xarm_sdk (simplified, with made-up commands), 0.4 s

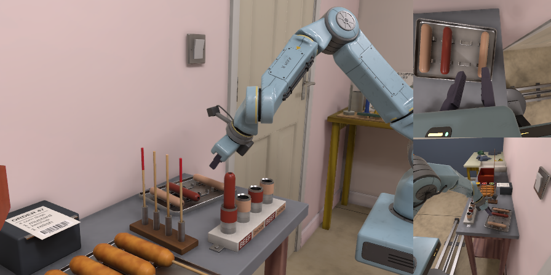R 517 307 100, 59 -12 -80, 6 -98 19, 31. Base. Camera 36 1100 386, 54 -81 -24, -83 -56 1
arm.set_servo_cartesian([517.3, 307.2, 99.8, 166.5, -34.8, 11.5])
arm.set_gripper_position(361)
base.move(0.0, 0.0, 0.0)

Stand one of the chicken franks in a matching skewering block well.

arm.set_servo_cartesian([539.3, 283.4, 76.9, 179.4, -35.3, -11.6])
base.move(0.0, 0.1, 0.0)
